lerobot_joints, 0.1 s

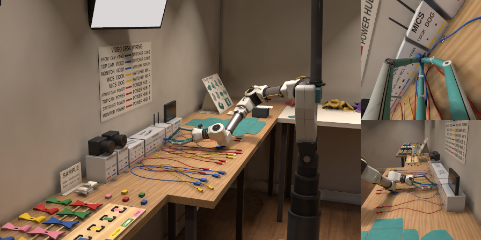R joints 80 35 -121 97 -18 -66 -56, 773 -108 40, 97 1 -24, -24 1 -97, 3, tips 0 -10 198, 4 5 200, -5 5 200. Torso joints 335. Base. Camera -155 2176 717, 35 -91 -22, -93 -36 0
{"j1.pos": 80.4, "j2.pos": 35.2, "j3.pos": -121.4, "j4.pos": 97.1, "j5.pos": -18.0, "j6.pos": -65.9, "j7.pos": -56.0, "grip.pos": 2, "thumb_x.pos": 0.0, "thumb_y.pos": -9.7, "thumb_z.pos": 198.2, "index_x.pos": 4.3, "index_y.pos": 4.9, "index_z.pos": 200.0, "middle_x.pos": -5.5, "middle_y.pos": 4.6, "middle_z.pos": 199.9, "t1.pos": 334.9, "forward.pos": 0.0, "left.pos": 0.0, "turn_left.pos": 0.0}

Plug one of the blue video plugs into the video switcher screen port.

{"j1.pos": 80.4, "j2.pos": 35.2, "j3.pos": -121.4, "j4.pos": 96.5, "j5.pos": -18.0, "j6.pos": -65.4, "j7.pos": -55.9, "grip.pos": 0, "thumb_x.pos": 0.0, "thumb_y.pos": -2.5, "thumb_z.pos": 197.5, "index_x.pos": 0.0, "index_y.pos": -0.2, "index_z.pos": 198.0, "middle_x.pos": -0.3, "middle_y.pos": -1.9, "middle_z.pos": 197.2, "t1.pos": 334.9, "forward.pos": 0.1, "left.pos": 0.1, "turn_left.pos": 0.0}
